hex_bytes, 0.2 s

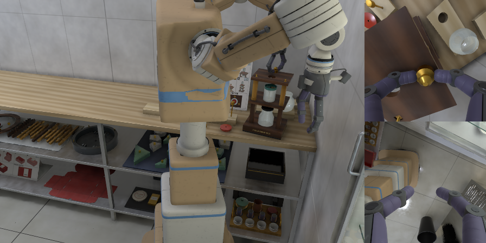R 324 417 727, 0 100 0, 10 0 -99, 33, tips 0 -25 146, 0 24 147. L 446 555 1460, 0 100 0, 79 0 61, 20, tips 0 19 130, 0 -18 130. Base. Camera 838, 0 49 87, 100 0 0

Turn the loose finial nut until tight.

800800800800800800BD2800800800800800800800800800800800800F5080080E8028007E780E800800800
